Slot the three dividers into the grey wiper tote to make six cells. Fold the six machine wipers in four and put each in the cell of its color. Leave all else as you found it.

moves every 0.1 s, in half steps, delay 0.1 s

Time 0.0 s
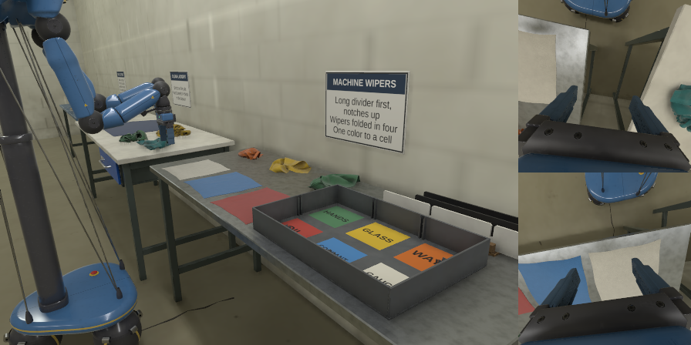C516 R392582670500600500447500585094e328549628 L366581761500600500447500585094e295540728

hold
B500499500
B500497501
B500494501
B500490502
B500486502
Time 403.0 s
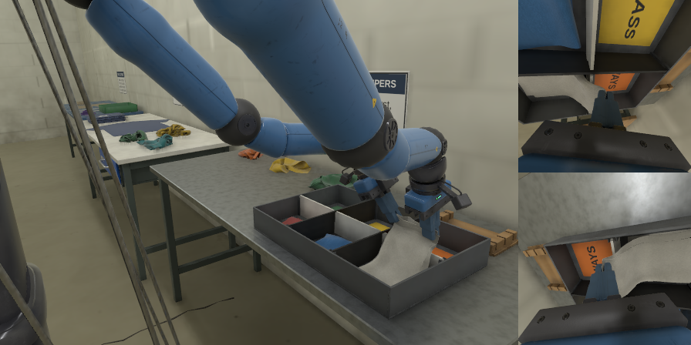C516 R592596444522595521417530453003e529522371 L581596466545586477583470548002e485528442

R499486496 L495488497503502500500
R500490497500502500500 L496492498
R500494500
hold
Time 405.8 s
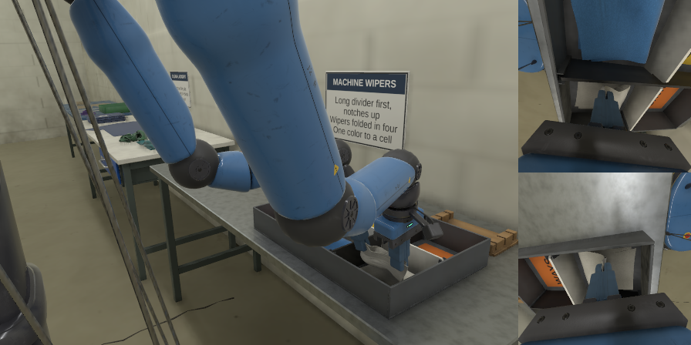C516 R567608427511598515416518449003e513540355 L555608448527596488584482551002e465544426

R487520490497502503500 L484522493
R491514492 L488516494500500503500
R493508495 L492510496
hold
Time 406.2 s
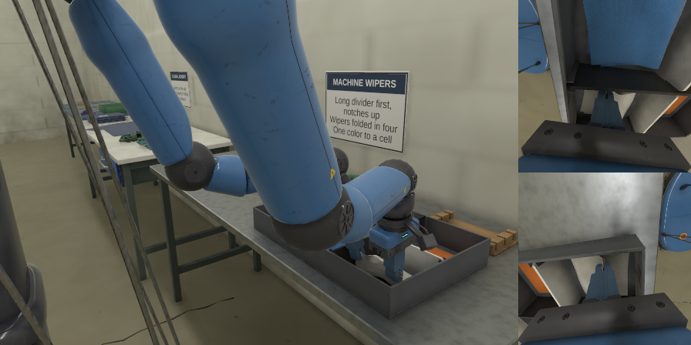C516 R565611425510598514416516449003e512540354 L552611447526596488585484551002e463544425

hold
L500500503
hold
hold
R502502499 L498504501
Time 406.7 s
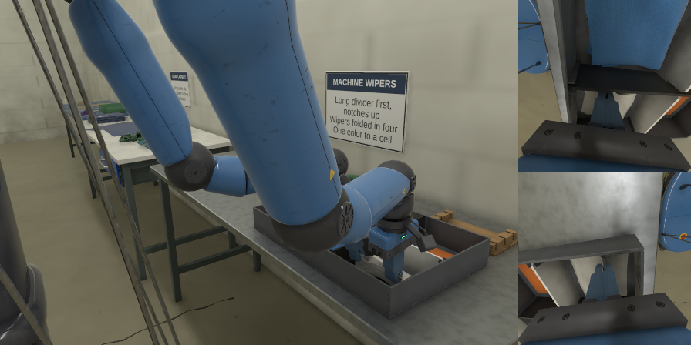C516 R565611425510598514416516449003e512540354 L552611447526596488585484551002e463544425

R499506498498498501500 L498508501
R499510498 L498512501
R499510498500500503500 L498512501498498501500
R500510497 L498510501
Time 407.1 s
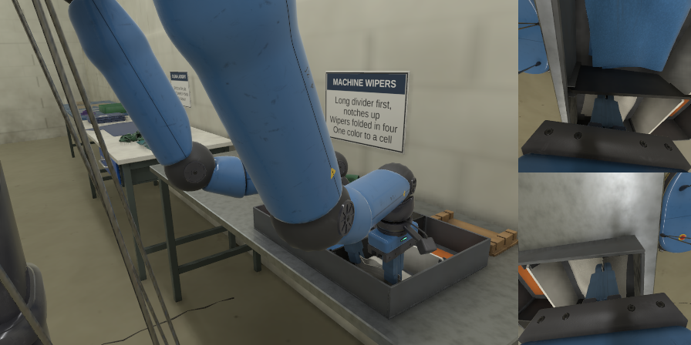C516 R565613425509599514416515448003e512540354 L552613447525596487584485552002e463544426

R500510497 L498512501
R500510500 L497512500501500502500
R499510498498500501500 L497510500
R500508497 L497512500
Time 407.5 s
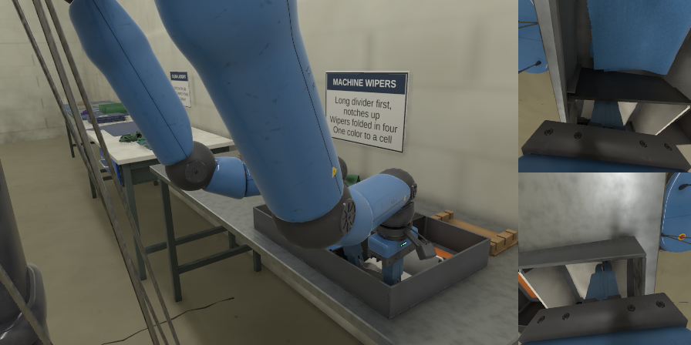C516 R564616425508599514416514448003e512540355 L551615446525596487584485552002e463544426

R502508499 L498512501500500503500
R502508499 L498510501
hold
hold
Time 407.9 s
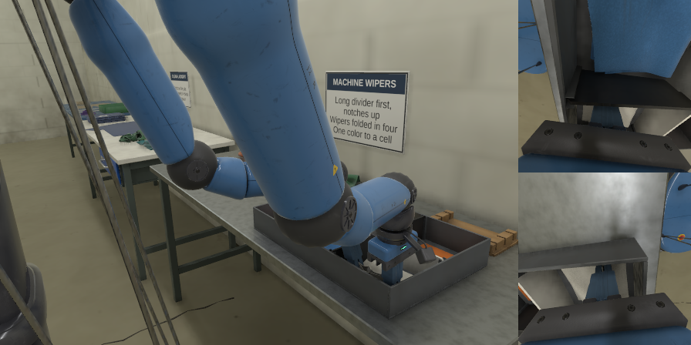C516 R564617425508599513416514448003e513539355 L551617446524596487584486552002e464544426

hold
L500500500500500500500
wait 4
R499500498500500500514 L498500501500500500515
hold
hold
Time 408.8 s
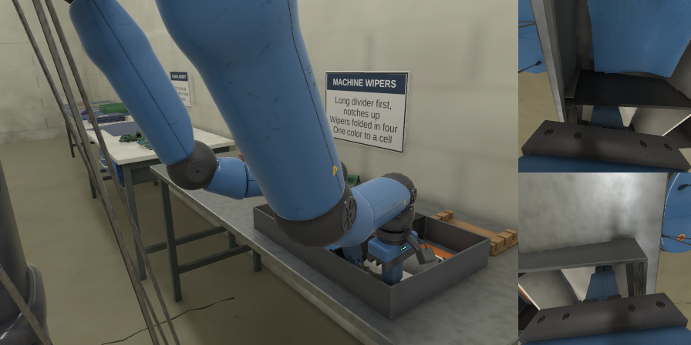C516 R564618425508599513416514448003e513540355 L551617446525596486584486552002e464544426

L500502500501500502500
hold
hold
hold
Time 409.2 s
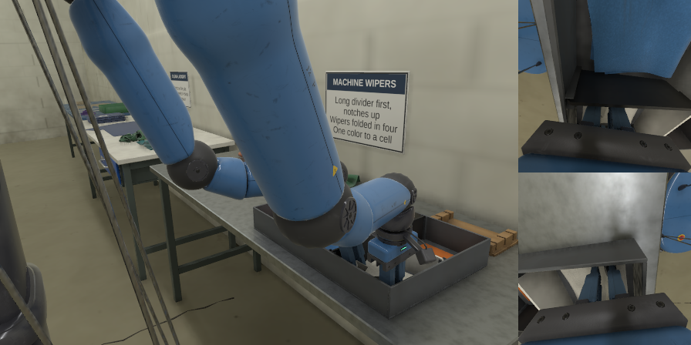C516 R564617425508599513416514448017e513540355 L551617446524596487584486552017e464544426

R500498500
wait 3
R500494500 L497494500
R500488500 L497488500
R497480500 L496482498
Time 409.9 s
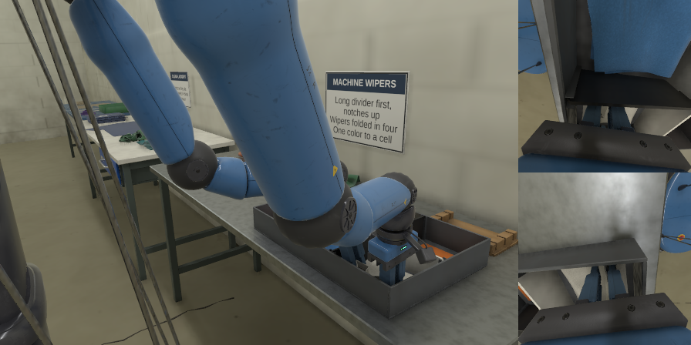C516 R564616425508599513416514448017e513540355 L551617446524596487584486552017e464544426

R496474498 L496476498
R496468498 L496468498500502500500
R497464497 L497462497
R499462498 L496462498
